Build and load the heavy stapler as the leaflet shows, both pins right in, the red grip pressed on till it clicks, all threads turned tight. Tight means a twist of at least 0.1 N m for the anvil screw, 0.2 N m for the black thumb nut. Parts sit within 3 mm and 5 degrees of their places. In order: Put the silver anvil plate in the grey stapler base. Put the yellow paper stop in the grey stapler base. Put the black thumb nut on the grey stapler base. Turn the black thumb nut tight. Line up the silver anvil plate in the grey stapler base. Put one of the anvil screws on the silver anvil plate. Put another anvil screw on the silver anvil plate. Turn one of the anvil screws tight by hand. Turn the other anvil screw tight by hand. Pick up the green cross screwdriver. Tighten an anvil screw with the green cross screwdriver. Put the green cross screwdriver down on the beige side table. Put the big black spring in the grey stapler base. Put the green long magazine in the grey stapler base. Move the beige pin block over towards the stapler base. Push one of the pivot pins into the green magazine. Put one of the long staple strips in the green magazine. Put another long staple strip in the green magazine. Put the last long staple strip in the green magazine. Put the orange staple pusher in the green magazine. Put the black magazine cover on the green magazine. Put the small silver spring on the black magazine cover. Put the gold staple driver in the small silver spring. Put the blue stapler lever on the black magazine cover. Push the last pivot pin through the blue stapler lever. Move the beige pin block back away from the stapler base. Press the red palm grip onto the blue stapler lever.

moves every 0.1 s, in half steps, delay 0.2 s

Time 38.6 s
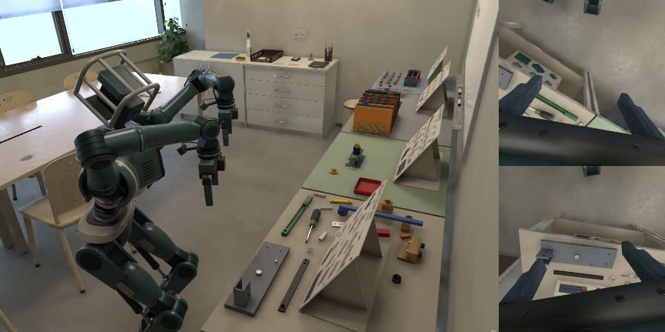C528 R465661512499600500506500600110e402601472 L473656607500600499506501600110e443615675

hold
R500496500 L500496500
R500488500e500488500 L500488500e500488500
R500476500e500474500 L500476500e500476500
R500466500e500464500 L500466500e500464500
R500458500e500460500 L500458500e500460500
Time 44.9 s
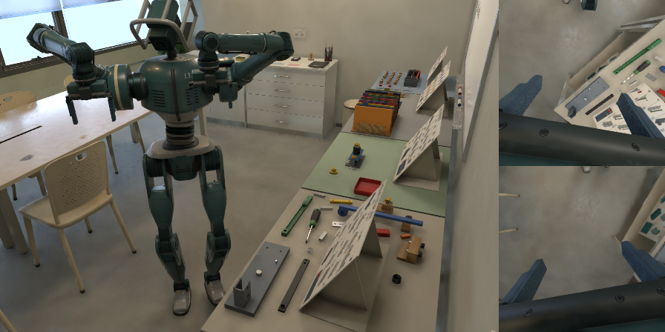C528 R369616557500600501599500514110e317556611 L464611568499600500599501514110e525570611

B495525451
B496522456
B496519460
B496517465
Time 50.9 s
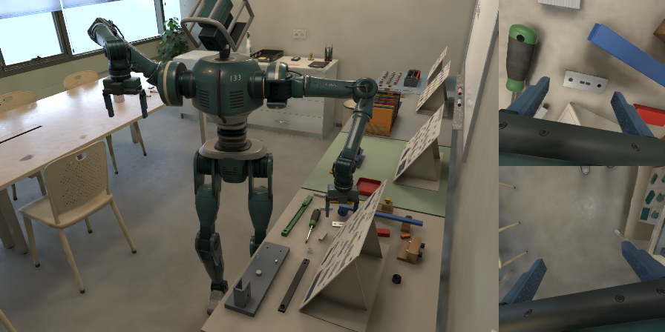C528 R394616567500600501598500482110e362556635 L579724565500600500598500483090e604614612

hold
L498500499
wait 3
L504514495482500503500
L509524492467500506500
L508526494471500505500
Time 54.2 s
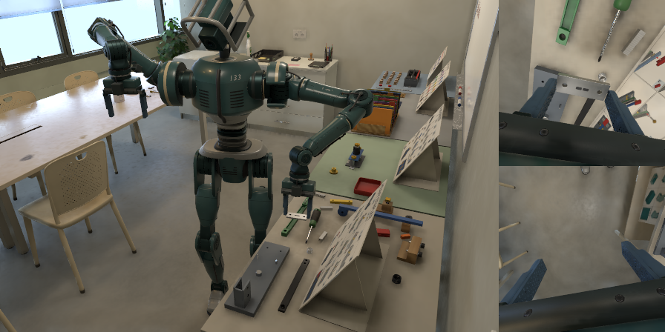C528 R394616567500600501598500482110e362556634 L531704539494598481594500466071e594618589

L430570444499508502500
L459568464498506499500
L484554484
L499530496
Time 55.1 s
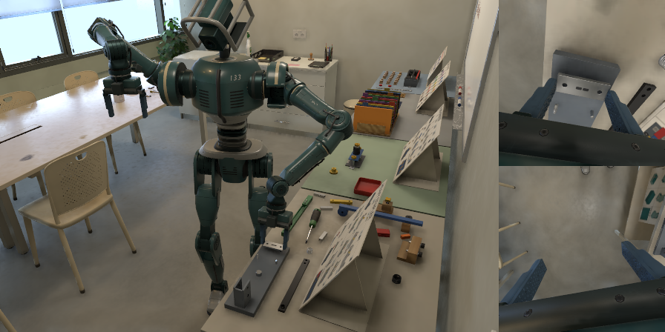C528 R394616567500600501598500482110e362556634 L512723526492598481591499459071e572629567

L502498501
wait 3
L501510498497502503500
L501520498494502506500
L501520498
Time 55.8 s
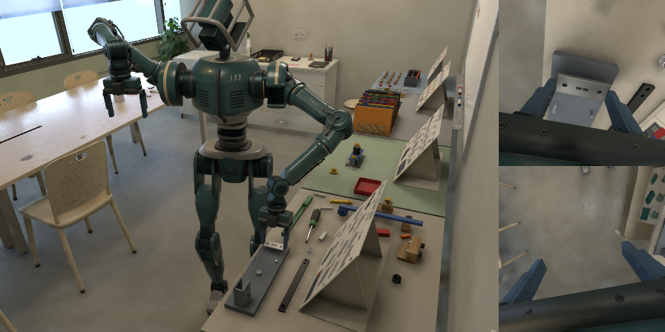C528 R394616567500600501598500482110e362556634 L512723526492598481591499459071e572629568

L500516500
hold
hold
hold
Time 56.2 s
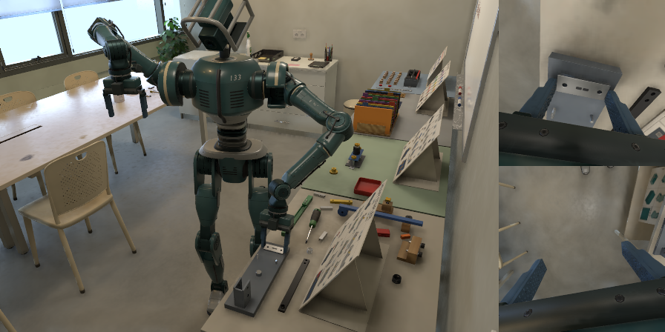C528 R394616567500600501598500482110e362556634 L512727525489597478591501458071e572631568

L500500500
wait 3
L500500500500500500510
hold
hold
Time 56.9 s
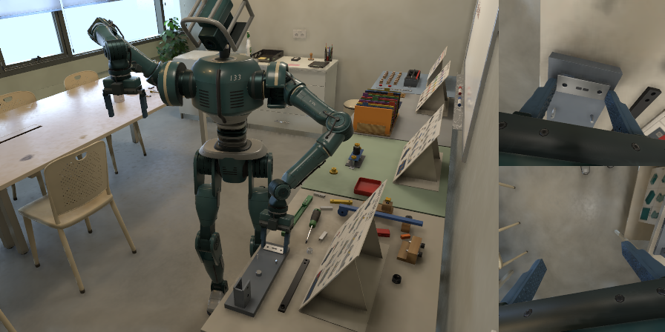C528 R394616567500600501598500482110e362556634 L512727525489597478591501458071e573631568

hold
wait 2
L502482513500496500460
L504466533502488501460
L509478568505474504460
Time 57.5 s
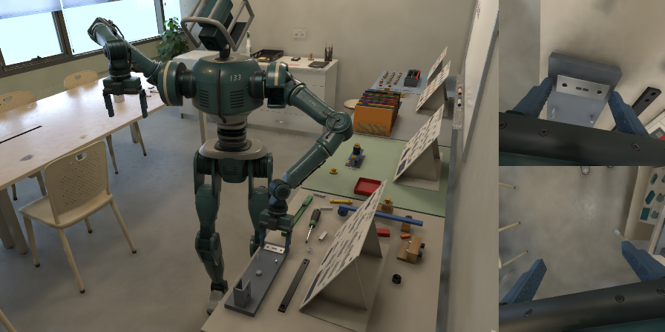C528 R394616567500600501598500482110e362556634 L512727525489597478591501458081e573631568

L516500606508460507462
L523510623510454508500
L529510623511454506500
L546508616511454506500
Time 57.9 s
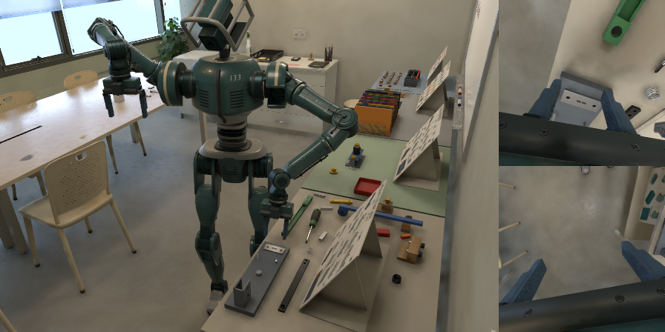C528 R394616567500600501598500482110e362556634 L514723540491597480597504476054e580630574

L566504608511454506500
L580500596511444506500
L590498586513432504500
L599496577513430504500
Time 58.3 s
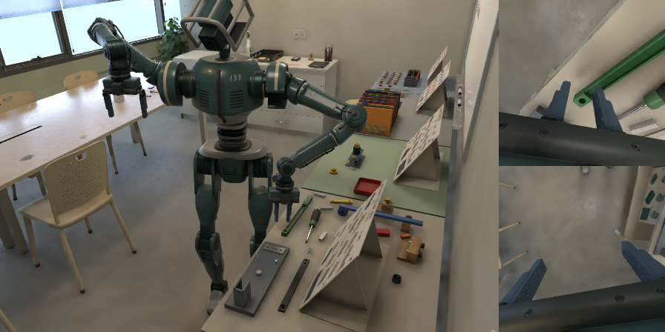C528 R394616567500600501598500482110e362556634 L522724563492598484599509507034e591630588

L605494570511434504500
L609494565510436501500
L610492561510438501500
L612492557511442499500
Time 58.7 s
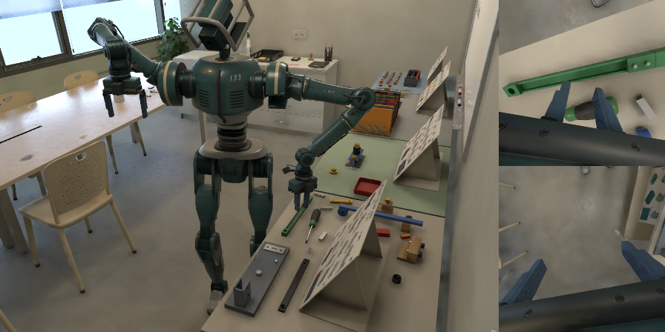C528 R394616567500600501598500482110e362556634 L546723583495599490580510560034e602619608

L612492557509442499500e505442575
L610492557507442498500e500444565
L603496552507446498500e495458547
L572512536507464498500e498484518
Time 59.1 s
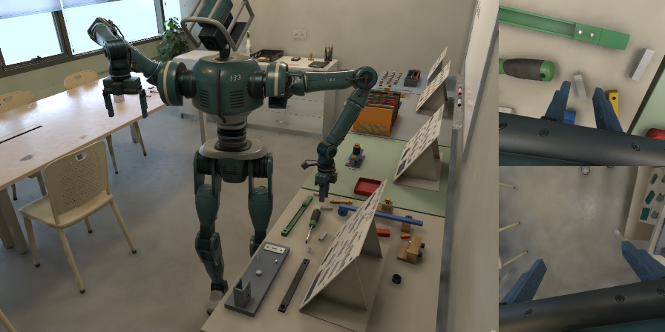C528 R394616567500600501598500482110e362556634 L568722595498600496550505587034e605604625

L537526516503482499500e501508490
L513522506e502510486
L503508503500498500500
hold
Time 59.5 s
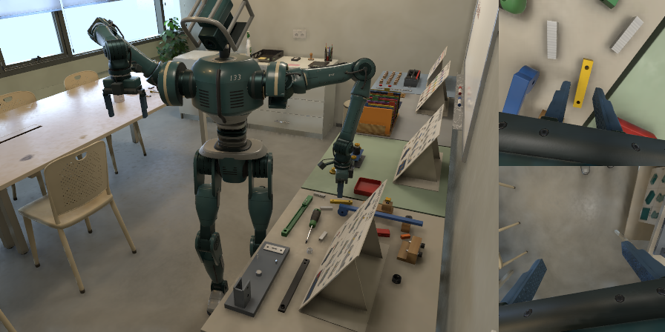C528 R394616567500600501598500482110e362556635 L587724604500600500517500599034e605599629

hold
hold
hold
hold
L498502499
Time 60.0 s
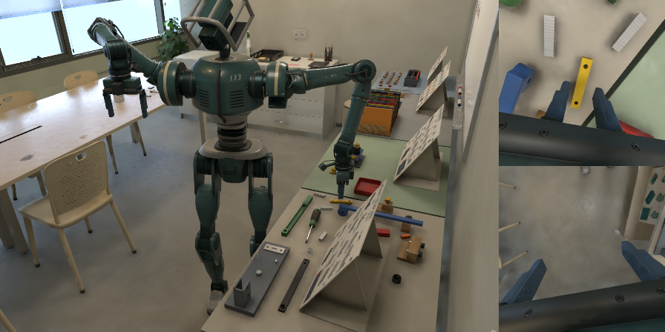C528 R394616567500600501598500482110e362556634 L587725605500600500516500599034e605600629

hold
L501500498
hold
hold
L506512500
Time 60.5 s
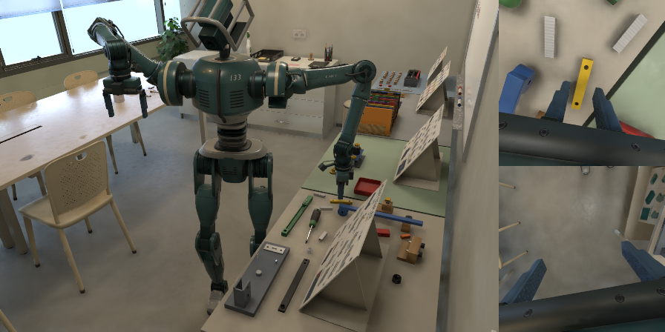C528 R394616567500600501598500482110e362556634 L587725605500600500516500599034e605600629

L511524499
L507526498
L503524499
L502522501
